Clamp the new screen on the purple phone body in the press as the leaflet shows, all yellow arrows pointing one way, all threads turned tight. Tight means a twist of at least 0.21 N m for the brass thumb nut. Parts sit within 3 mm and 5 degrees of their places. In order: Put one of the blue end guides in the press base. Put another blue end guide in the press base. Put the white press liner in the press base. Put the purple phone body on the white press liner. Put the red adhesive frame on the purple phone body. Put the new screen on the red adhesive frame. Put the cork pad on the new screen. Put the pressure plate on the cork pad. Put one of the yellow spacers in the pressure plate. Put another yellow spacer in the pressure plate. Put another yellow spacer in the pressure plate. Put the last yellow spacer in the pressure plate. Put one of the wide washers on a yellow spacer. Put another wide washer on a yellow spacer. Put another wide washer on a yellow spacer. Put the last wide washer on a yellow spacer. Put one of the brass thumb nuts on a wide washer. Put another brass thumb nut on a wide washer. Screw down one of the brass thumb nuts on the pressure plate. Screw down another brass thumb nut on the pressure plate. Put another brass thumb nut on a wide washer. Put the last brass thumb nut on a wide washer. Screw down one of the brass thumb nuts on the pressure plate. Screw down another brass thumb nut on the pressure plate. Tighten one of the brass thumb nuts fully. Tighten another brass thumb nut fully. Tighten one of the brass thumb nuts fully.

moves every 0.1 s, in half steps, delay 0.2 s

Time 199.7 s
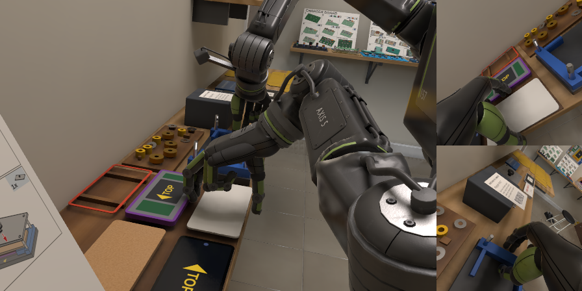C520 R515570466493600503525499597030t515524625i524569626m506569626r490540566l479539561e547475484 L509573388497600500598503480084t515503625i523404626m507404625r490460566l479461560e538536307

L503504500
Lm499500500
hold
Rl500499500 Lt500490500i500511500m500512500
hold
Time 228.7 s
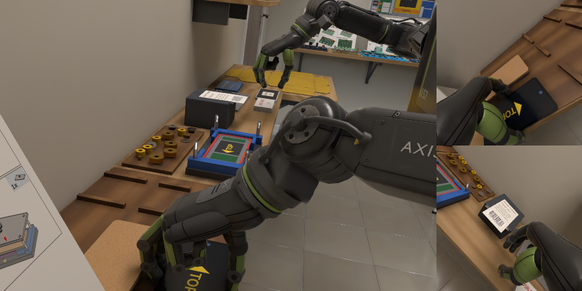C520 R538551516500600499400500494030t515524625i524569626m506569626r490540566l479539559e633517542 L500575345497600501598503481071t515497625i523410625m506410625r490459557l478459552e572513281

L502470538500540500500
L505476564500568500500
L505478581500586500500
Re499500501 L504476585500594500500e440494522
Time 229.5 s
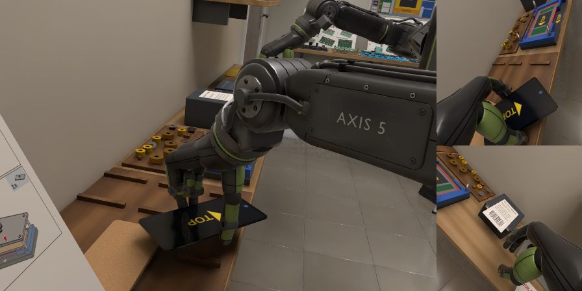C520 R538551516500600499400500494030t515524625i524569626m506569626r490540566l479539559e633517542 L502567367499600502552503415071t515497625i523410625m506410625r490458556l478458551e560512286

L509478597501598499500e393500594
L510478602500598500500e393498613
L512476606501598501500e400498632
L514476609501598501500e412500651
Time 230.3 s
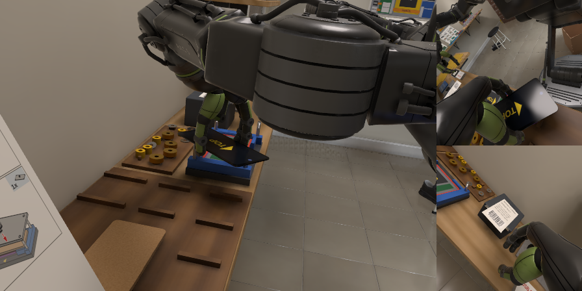C520 R538551517500600499400500494030t515524625i524569626m506569626r490540566l479539559e633517542 L506557410503600501420504440071t514496625i524410626m507410625r490457555l478458551e519511335

L516508596499580501500e523494681
L513538582500560503500
L509562556501534501500
L506568531
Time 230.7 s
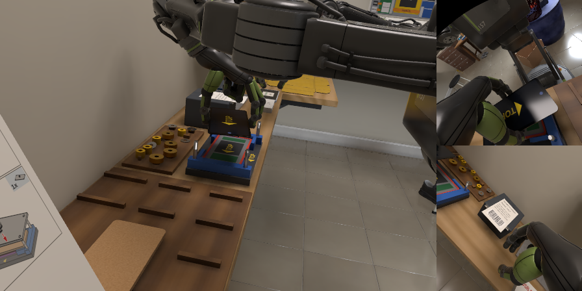C520 R538551517500600499400500494030t515524625i524569626m506569626r490540566l479539559e633518542 L508555434505600499400505504071t514496624i524410626m506410625r490457555l478458551e518509376

L503544511500502503500
L503514500
Lt502488500
hold
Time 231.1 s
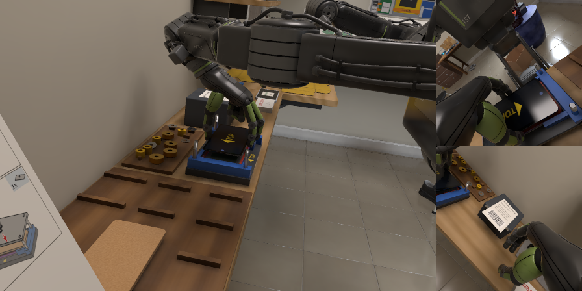C520 R538551517500600499400500494030t515524625i524569626m506569626r490540566l479539559e632518542 L510567443504600498402505519071t514497624i524410626m506410625r490457555l478458551e523516390

hold
hold
hold
L501496496
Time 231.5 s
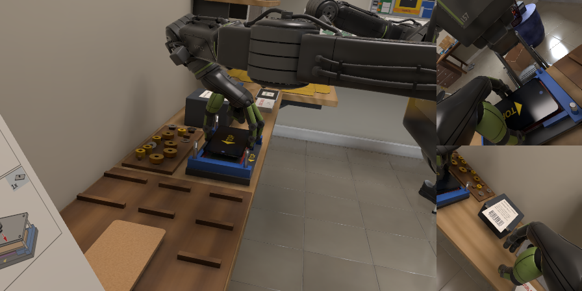C520 R538551517500600499400500494030t515524625i524569626m506569626r490540566l479539559e632518542 L510568443503600498402504519071t516496624i524410626m506410625r490457555l478458551e522515390

hold
hold
hold
L500506497499500499500t499489500
L500514497496502499500
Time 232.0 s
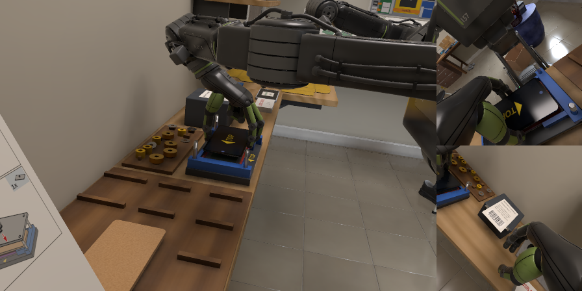C520 R538551517500600499400500494030t515524625i524569626m506569626r490540566l479539559e632518542 L510567442503600498402504519071t516496624i524410626m506410625r490457555l478458551e522515390

L501516499496502499500
L503514497
hold
hold
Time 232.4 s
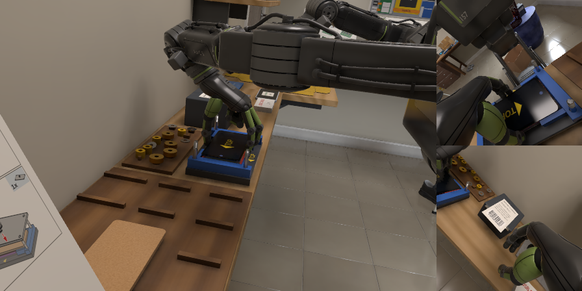C520 R538551517500600499400500494030t515524625i524569626m506569626r490540566l479539559e632518542 L509570442505600496402505520071t515496624i524410626m506410625r490457555l478458551e524517392

hold
hold
L501500499t500494500i500503500m500503500
Lt501500500i500501500m500501500
Lt500502500i500498500m500498500
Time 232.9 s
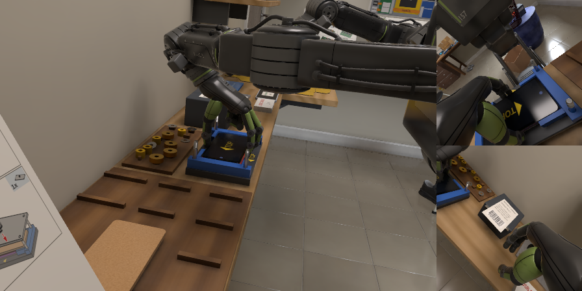C520 R538551517500600499400500494030t515524625i524569626m506569626r490540566l479539559e632518542 L510571442505600496402505520071t515496624i524410626m506410625r490457555l478458551e524518392

Lt500504500i500496500m500496500
Lt500506500i500494500m500494500r500501502l500501501
Lt500504500i500495500r500502506l501503503
Li500498500r500501504l501502505
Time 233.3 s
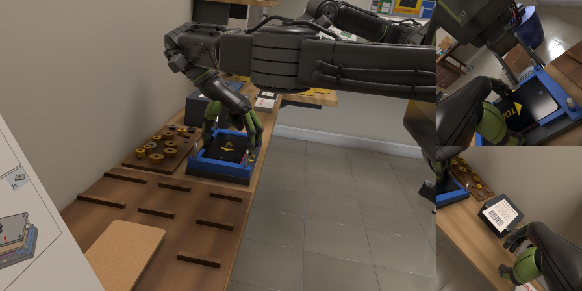C520 R538551517500600499400500494030t515524625i524569626m506569626r490540566l479539559e632518542 L509571442505600496402505520076t515499624i524408626m506408625r490457555l478458551e524518392

Lr500503504
Lr500501505l500500502
Ll500499503
hold
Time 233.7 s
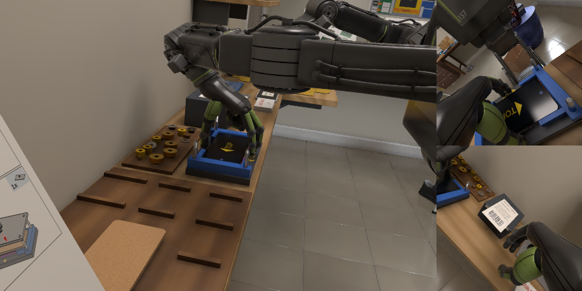C520 R538551517500600499400500494030t515524625i524569626m506569626r490540566l479539559e632518542 L509571442504600496402505520085t515503624i524403626m506403625r490459561l479461555e524518392

Lr500500502l500500503
Lr500500501
L501478496t500501500i500499500
L500442494500498500500
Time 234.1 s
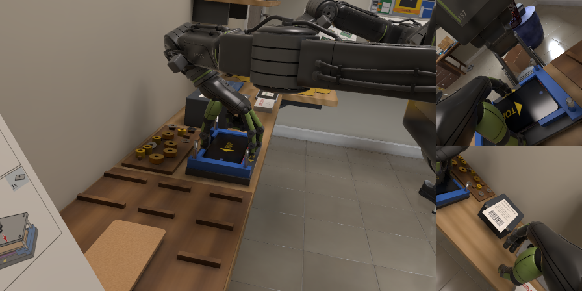C520 R538551517500600499400500494030t515524625i524569626m506569626r490540566l479539559e632518542 L509571442504600496402505520085t515503624i524404626m506403625r490460565l478460558e524518392

L493430473500478500500e478462454
L481444439501444501500e457472380
L469470409501416501500e456492330
L463490394503402500500e474504311
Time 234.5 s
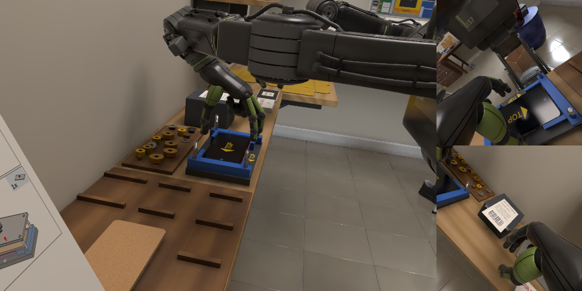C520 R538551517500600499400500494030t515524625i524569626m506569626r490540566l479539559e633517542 L509562440504600496401505514086t515504624i524403626m506403625r490460566l478461559e521513388

L464502393503398500500e500506310
L466504394500398500500e523504321
L466504394500400500500e541500334
L464504393501400501500e558496345
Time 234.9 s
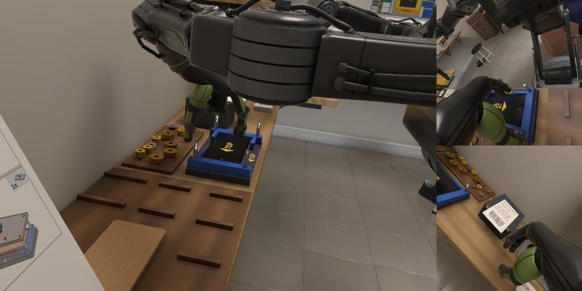C520 R538551516500600499400500494030t515524625i524569626m506569626r490540566l479539559e633517542 L501559420504600500414503448086t515504624i524403626m506403625r490460566l478461559e516512349

L464506393500400503500e570494362
L464506393499400501500e577492380
L464506396499400499500e579488398
Re497500500 L464504396499400499500e577484418
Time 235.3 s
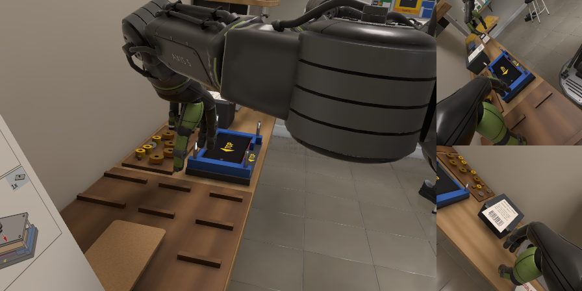C520 R538551517500600499400500494030t515524625i524569626m506569626r490540566l479539559e633517542 L493560397501600502474502404086t515504624i524403626m506403625r490460566l478461559e527511315

L464504396499400501500
L464506396497400500500
L464502399497400500500
L464504399497400500500
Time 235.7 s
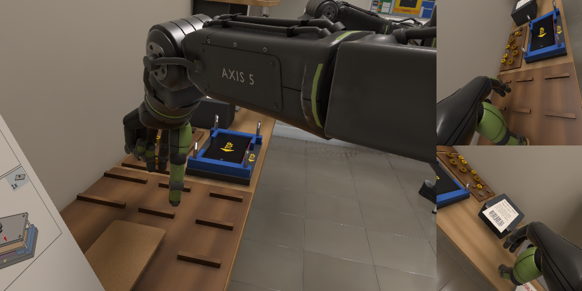C520 R538551517500600499400500494030t515524625i524569626m506569626r490540566l479539559e633518542 L485562375500600501547501412086t515504624i524403626m506403625r490460566l478461559e544509296

L468508413499414499500
L475516434499436499500
L485518461497460500500
L494510483497482500500
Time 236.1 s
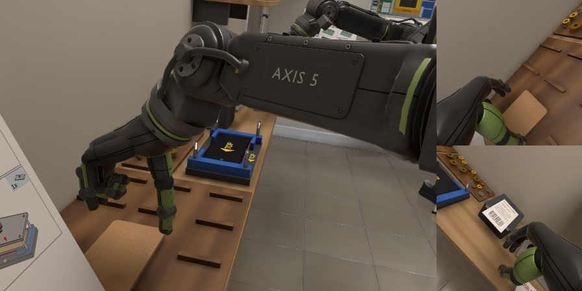C520 R538551516500600499400500494030t515524625i524569626m506569626r490540566l479539559e633517542 L478563354500600501593500463086t515504624i524403626m506403625r490460566l478461559e553509290

hold
hold
hold
hold
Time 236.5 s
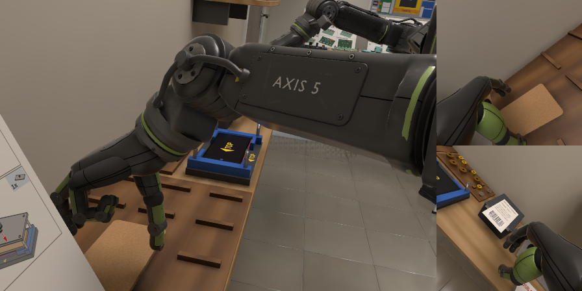C520 R538551516500600499400500494030t515524625i524569626m506569626r490540566l479539559e633517542 L476566348500600500598500481086t515504624i524403626m506403625r490460566l478461559e553510290

hold
L500500503
hold
hold
hold
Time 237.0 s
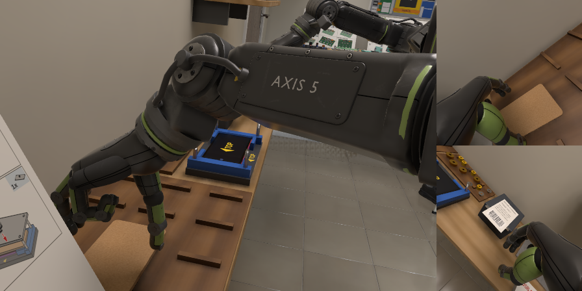C520 R538551516500600499400500494030t515524625i524569626m506569626r490540566l479539559e633517542 L476566349500600499598500481086t515504624i524403626m506403625r490460566l478461559e553510290

L503516500
L503532500e499502501
L503534500e497504500
L501524499e499504501
L501520499e499502501
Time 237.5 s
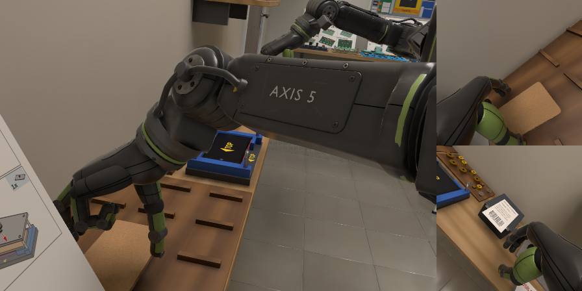C520 R538551516500600499400500494030t515524625i524569626m506569626r490540566l479539559e633517542 L476570349501600499598499481086t515504624i524403626m506403625r490460566l478461559e552510290

L500516500
L501508501
hold
L501500499
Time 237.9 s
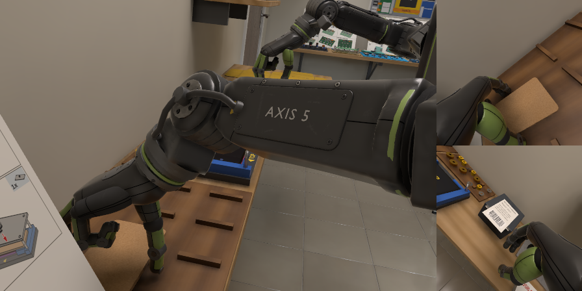C520 R538551516500600499400500494030t515524625i524569626m506569626r490540566l479539559e633517542 L476574349500600499598499481086t515504624i524403626m506403625r490460566l478461559e552511291

Lt500493500i500505500m500506500
Lt500487500i500511500m500512500
Lt500488500i500511500
Lt500498500i499500500m500501500
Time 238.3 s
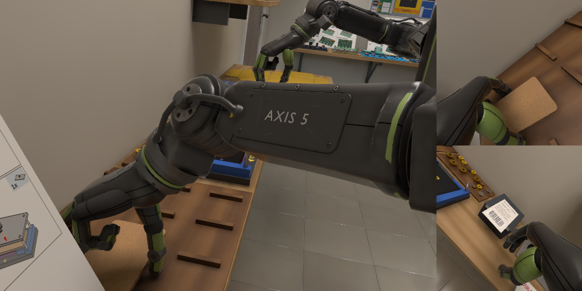C520 R538551516500600499400500494030t515524625i524569626m506569626r490540566l479539559e633517542 L476575349500600499598499481079t515500624i524406626m506406625r490460566l478461559e552511291

Lt500493501i500499500m500501500r500499498l501500499
Lt501488501i500502501m500503500r500500497l501500497
Lm500505500r500500497
Lt500489500i500506500m500508499r500500497
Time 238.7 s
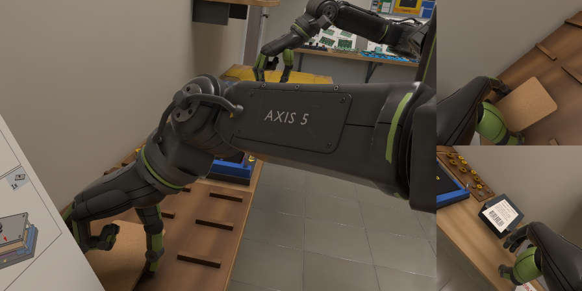C520 R538551516500600499400500494030t515524625i524569626m506569626r490540566l479539559e633517542 L476575349500600499598499481073t515497624i524408625m506409625r490460565l479461559e552511291

Lr500500497l501500498
Lr500500497l501499498
Lm500507500r500500497l500499498
R499500504t500495500i500505500m500505500 L501496501t500488500m500506500r500500497l500500498
R485506527500504503500t500491500i500509500m500509500 L503482506r500499497l500500498
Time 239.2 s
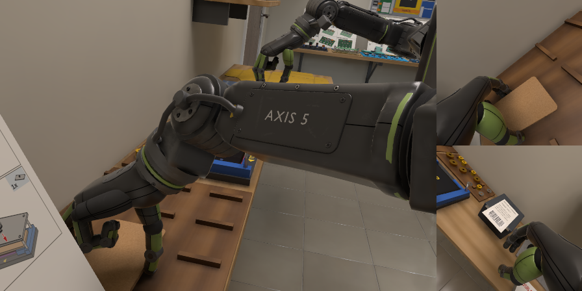C520 R538551516500600499400500494030t515524625i524569626m506569626r490540566l479539559e633517542 L476575349500600499598500481072t515496625i524409625m506410625r490460561l479460555e552511290

R468514556500510506500 L507468518
R455520581500514506500 L521466551
R446526596500518508500i500501499 L532470584r499499499l500499499
R442528600502520510500 L538472601
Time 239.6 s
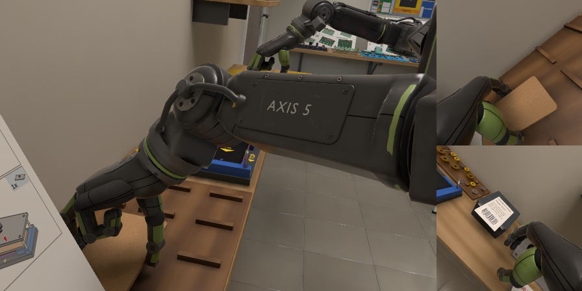C520 R534553522498600499400498498045t515517625i524577626m506577626r490540566l479539559e632516542 L477572351500600499598500481072t515496625i524409625m506410625r491459557l479460552e551510291

R441528601502520510500 L541474604e446484545
R442526600502518510500 L541472604r500498499l500499499e443480550
R445524597502518510500 L543472603e439480563
R452522584503516508500e451484502 L543474603e439480572
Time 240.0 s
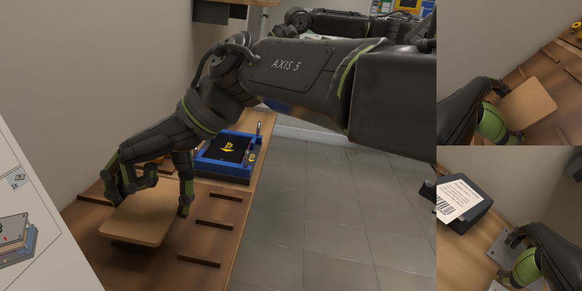C520 R520560547492600500401492513048t515515625i524578625m506578626r490540566l479539559e622510544 L486565374500600499598500481072t515496625i524409625m506410625r490458556l478459552e539507301

R461520566504514507500 L541474604e439480583
R479512536503508506500 L541476604e443480587
L541474604e449478596
L540476603e455484601
